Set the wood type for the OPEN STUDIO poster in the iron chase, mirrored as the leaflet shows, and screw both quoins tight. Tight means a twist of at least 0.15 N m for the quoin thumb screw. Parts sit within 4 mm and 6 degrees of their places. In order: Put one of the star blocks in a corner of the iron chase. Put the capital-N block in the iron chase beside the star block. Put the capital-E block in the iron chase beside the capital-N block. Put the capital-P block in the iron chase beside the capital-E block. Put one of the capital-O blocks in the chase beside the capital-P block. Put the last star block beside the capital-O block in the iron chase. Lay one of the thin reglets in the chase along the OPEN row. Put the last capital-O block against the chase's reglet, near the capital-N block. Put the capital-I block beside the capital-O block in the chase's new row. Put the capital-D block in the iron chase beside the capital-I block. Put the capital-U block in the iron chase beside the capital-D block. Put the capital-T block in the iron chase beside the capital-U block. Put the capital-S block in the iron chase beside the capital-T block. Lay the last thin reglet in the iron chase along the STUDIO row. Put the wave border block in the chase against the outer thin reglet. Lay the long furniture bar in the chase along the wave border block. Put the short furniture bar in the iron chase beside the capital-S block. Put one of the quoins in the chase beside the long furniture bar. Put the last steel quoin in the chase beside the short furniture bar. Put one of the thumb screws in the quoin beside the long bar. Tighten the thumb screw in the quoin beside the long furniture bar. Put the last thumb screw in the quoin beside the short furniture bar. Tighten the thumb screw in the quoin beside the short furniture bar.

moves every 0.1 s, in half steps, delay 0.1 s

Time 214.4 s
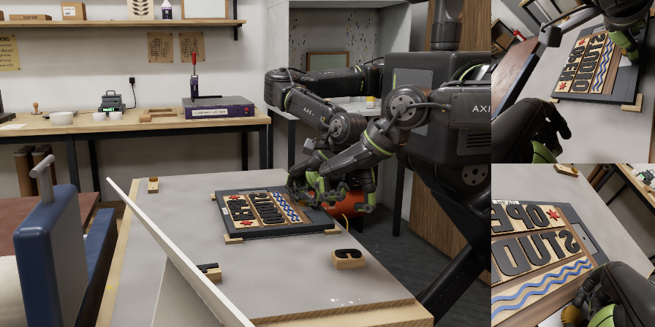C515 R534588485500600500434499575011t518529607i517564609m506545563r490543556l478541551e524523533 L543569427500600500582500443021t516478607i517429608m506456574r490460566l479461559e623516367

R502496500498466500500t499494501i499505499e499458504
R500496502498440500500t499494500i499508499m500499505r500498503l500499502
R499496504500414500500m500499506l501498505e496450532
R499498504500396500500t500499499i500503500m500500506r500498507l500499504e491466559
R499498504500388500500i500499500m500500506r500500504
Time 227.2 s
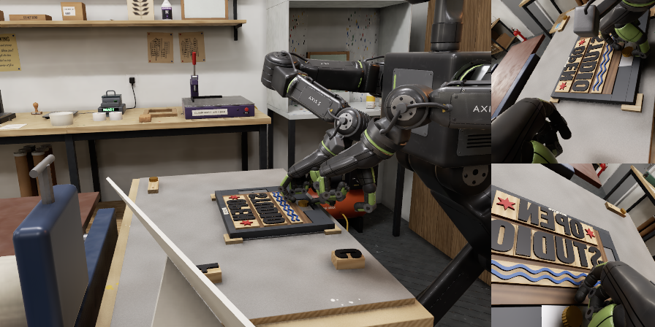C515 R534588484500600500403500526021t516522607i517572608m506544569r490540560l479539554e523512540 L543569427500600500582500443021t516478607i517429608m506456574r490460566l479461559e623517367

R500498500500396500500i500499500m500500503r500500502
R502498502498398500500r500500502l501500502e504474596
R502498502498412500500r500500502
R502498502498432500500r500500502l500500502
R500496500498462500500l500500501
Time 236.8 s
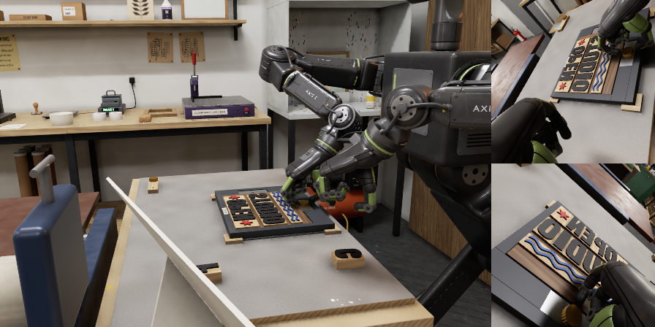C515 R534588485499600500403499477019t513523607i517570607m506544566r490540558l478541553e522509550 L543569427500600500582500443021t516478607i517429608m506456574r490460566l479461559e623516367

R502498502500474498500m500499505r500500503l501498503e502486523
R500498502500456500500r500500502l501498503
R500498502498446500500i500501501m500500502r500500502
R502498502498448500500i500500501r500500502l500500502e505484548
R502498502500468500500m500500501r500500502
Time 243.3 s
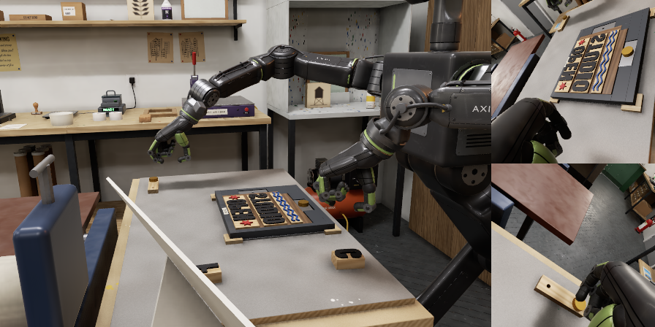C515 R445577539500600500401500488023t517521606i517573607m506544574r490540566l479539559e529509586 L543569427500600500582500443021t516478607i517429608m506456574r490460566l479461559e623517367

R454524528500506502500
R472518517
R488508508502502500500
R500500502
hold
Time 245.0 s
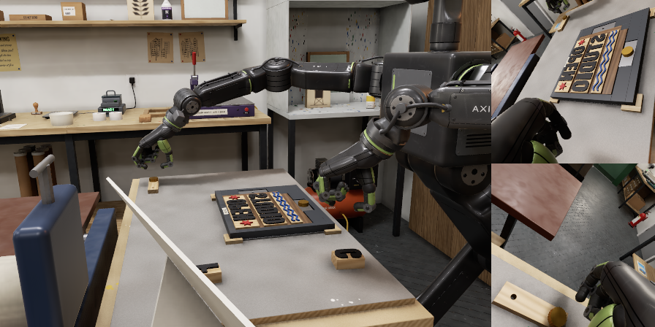C515 R433583545500600500400500492021t517522606i517572607m506544574r490540566l479539559e525517579 L543569427500600500582500443021t516478607i517429608m506456574r490460566l479461559e623517367

R499522496t500500501i500500501m500500501r500500501
R500528498t500499501i500501501
R502526500
R504520503e499506496
R504514503
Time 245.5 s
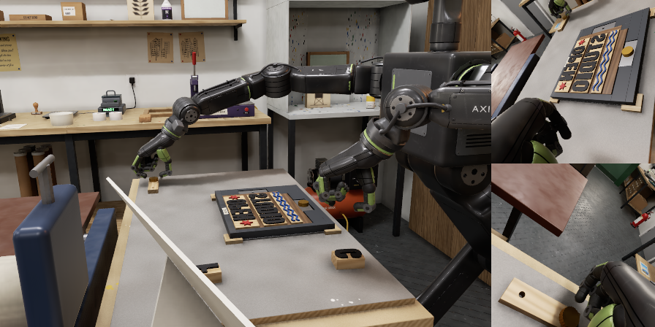C515 R432589544500600500400500491021t517522607i517572608m506544575r490540567l479539559e524521576 L543569427500600500582500443021t516478607i517429608m506456574r490460566l479461559e623517367

R502506500
R502502500
hold
hold
R502498502t500505500i500495500
R502500502t500508500m500500499r500500499
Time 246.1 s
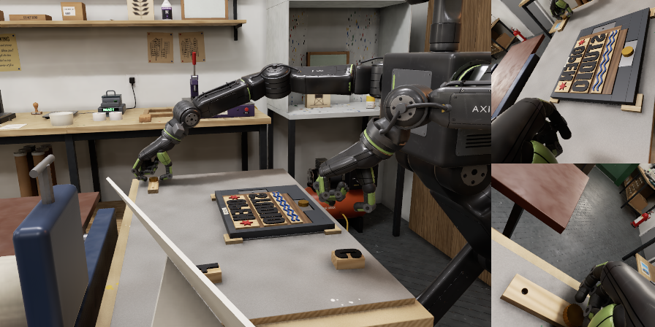C515 R432591544500600500400500491021t517522607i517572608m506544575r490540567l479539559e524521576 L543569427500600500582500443021t516478607i517429608m506456574r490460566l479461559e623517367

Rt500503499i500497499m500500498l500500499
Rt501501500i501495500m500500499l501500500
R502498500t500499500m500500501
Rt500496500i500498500m500500501l500500501
Rt500500499i500498498
Rt501505498i501495497m500500497r500500497l500500498
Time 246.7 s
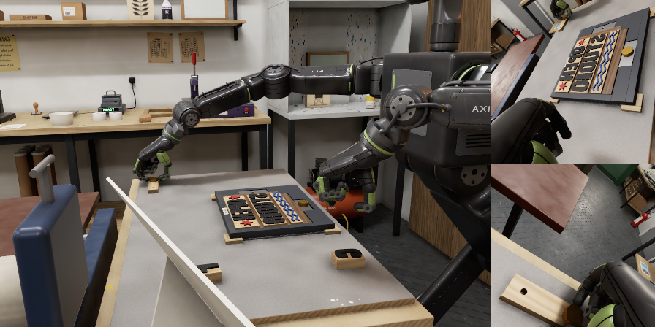C515 R432591544500600500400500491013t517527607i518566608m506544574r490540566l479539559e524522575 L543569427500600500582500443021t516478607i517429608m506456574r490460566l479461559e623517367

Rt500506498i501494497
Rt500503499i500497499m500500497r500500497l501500497
R502496502t500505499i501495499m500500497r500500497l501501497
R502494502i501494499m500500497
R502490502t501506498i501493498m500500497r500500497l500500498
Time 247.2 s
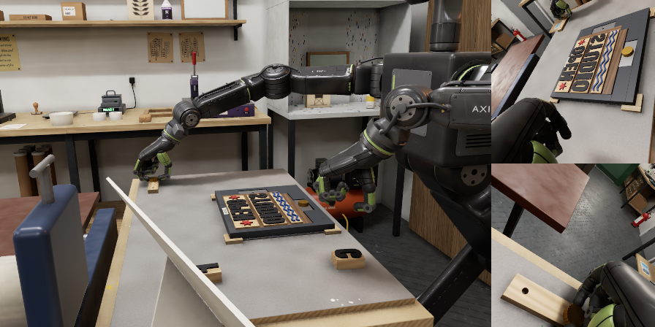C515 R432591544500600500400500491011t517528606i518564607m506544570r490540562l479540556e524522575 L543569427500600500582500443021t516478607i517429608m506456574r490460566l479461559e623517367

R502484500t501507497i501491496m500500497r500501497l500500498
R502476500t501508497m500500497l500500498
R504468501m500500497r500501498l500501498
R504460503
R504454501498496500500m500501498r500501498l500501498
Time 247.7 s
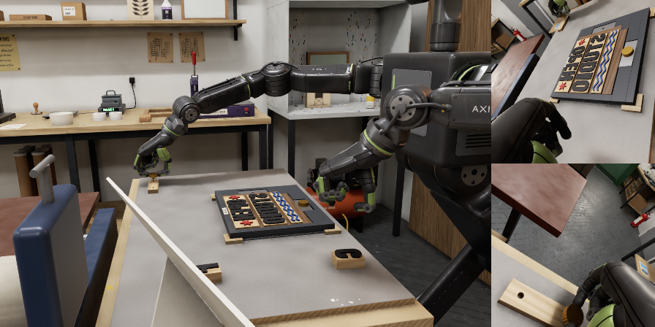C515 R432587544500600500400500491010t518529607i518564608m506544565r490541558l479540553e525519576 L543569427500600500582500443021t516478607i517429608m506456574r490460566l479461559e623517367

R511454496498486500500
R520460491500474500500
R530476489500458500500r499502499e511492530
R539490485500446500500
R546496482500436500500
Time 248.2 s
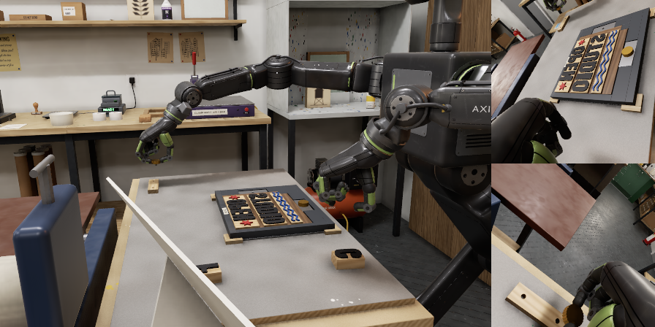C515 R436577542500600500404500472011t518529607i518564608m506545563r490542556l478541551e527515582 L543569427500600500582500443021t516478607i517429608m506456574r490460566l479461559e623517367

R551500479500428500500
R553500479500424500500
R553500479500424500500
R553500477500424500500
R553500475498424498500e490512478
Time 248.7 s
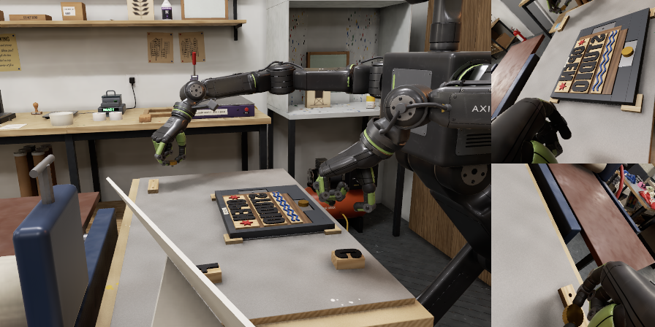C515 R449577536499600501441500419011t518529607i518564608m506545563r490543556l478541551e529522589 L543569427500600500582500443021t516478607i517429608m506456574r490460566l479461559e623517367

R553500475500422498500
R551498475500424500500
R553498475500424498500
R553500477500424498500
R553500475500424498500
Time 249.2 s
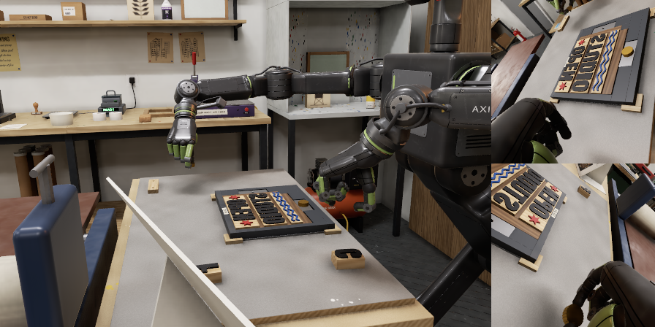C515 R462577530499600500508500400011t518529607i518564608m506545563r490543556l478541551e526525582 L543569427500600500582500443021t516478607i517429608m506456574r490460566l479461559e623517367

R555500476500424498500
R555498476502424498500e488492447
R553500477502424500500
R553498477502424500500
R555500478502424498500
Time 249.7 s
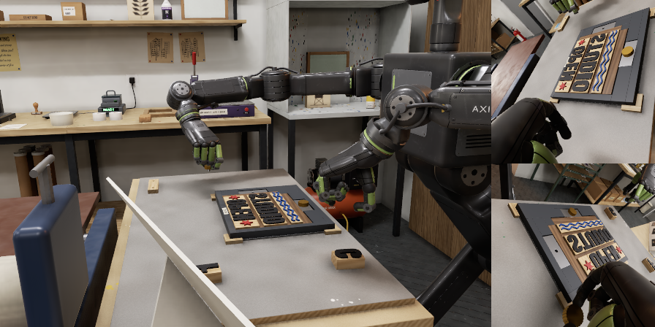C515 R476577523499600499571500430011t518529607i518564608m506545563r490543556l478541551e523524570 L543569427500600500582500443021t516478607i517429608m506456574r490460566l479461559e623517367

R553498477502424498500
R553498477500424498500e498492467
R553498477500426500500e498488475
R553498477500426500500e497478475
R553504477500424500500e497468471 Le498502500
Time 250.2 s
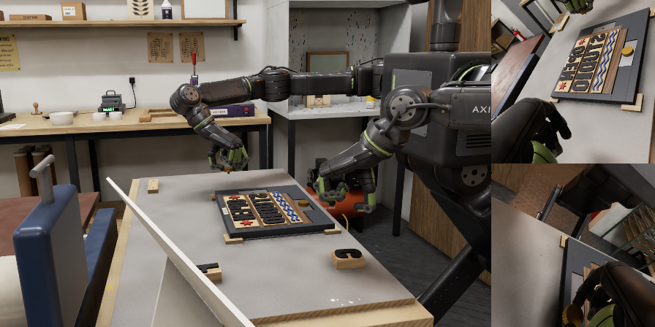C515 R488577518500600499599500486011t518529607i518564608m506545563r490543556l478541551e522523561 L543569427500600500582500443021t516478607i517429608m506456574r490460566l479461559e623517367

R551510479502426500500e499472471
R546514480502434500500e499486473
R539520485500446498500e500490478
R530520489500460498500e501488482
R520520493500472500500e501496486
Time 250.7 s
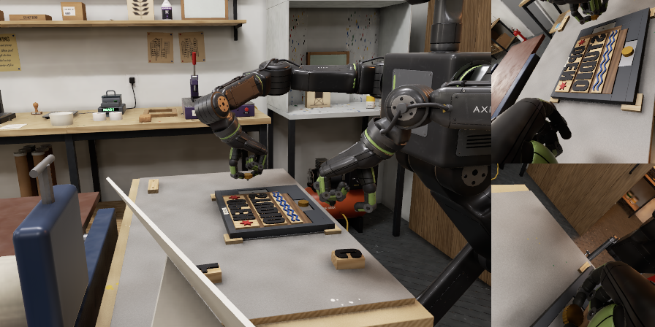C515 R502581511500600500584500554011t518529607i518564608m506545563r490543556l478541551e522517555 L543569427500600500582500443021t516478607i517429608m506456574r490460566l479461559e623517367

R511510498500486500500e500498490
R504502501e501498496
Re500500498
R502498502
hold
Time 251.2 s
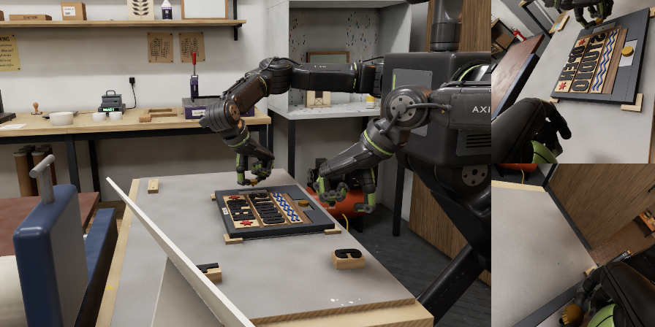C515 R505584510500600500577500564011t518529607i518564608m506545563r490543556l478541551e522516553 L543569427500600500582500443021t516478607i517429608m506456574r490460566l479461559e623517367

hold
hold
R501498504
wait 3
R502504500500498500500
R502512498500496500500
R502514500
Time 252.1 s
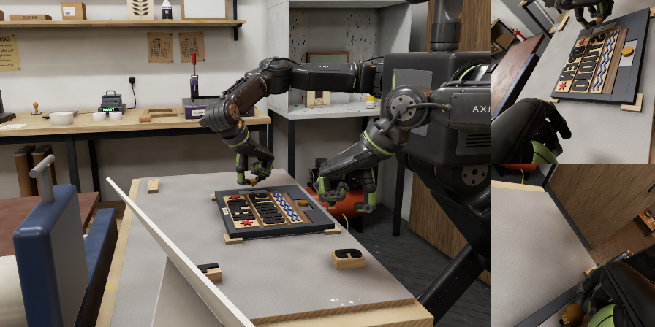C515 R505584510500600500576500564011t518529607i518564608m506545563r490543556l478541551e522516553 L543569427500600500582500443021t516478607i517429608m506456574r490460566l479461559e623517367

R502510502
R502506502
R502504502
R502502502
R502502502
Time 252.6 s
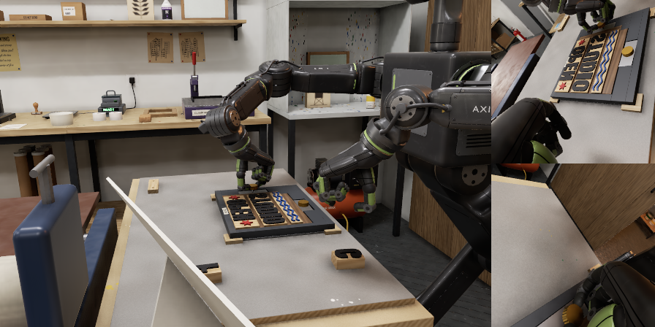C515 R505587510500600500576500565011t518529607i518564608m506545563r490543556l478541551e521518553 L543569427500600500582500443021t516478607i517429608m506456574r490460566l479461559e623517367

R502502500
R502504500
R502502502
hold
hold
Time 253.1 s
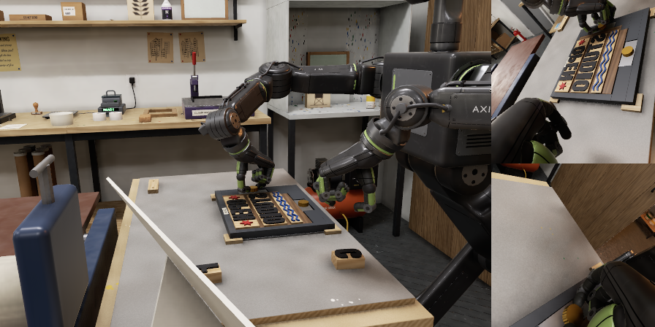C515 R505588510500600500576500565011t518529607i518564608m506545563r490543556l478541551e521519552 L543569427500600500582500443021t516478607i517429608m506456574r490460566l479461559e623517367

R502498502500528500500t500509496i502490495
R499500504500558500500
R499502504500584500500i502489495e501510539
R499500504498600502500
R500498502498608500500e506504574
